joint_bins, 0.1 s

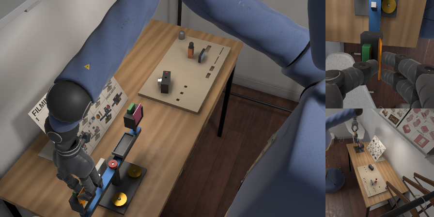R joints 115 -12 -100 100 -69 22 7, 518 341 275, -3 2 -100, -96 -28 2, 1, tips 0 -12 177, 15 11 179, -15 11 178. Torso joints 714. Base. Camera 21 590 1156, 43 -52 -73, -77 -64 0

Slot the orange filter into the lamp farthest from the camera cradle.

129 128 129 128 128 129 128 10 128 127 128 128 129 128 128 129 128 128 128 128 128
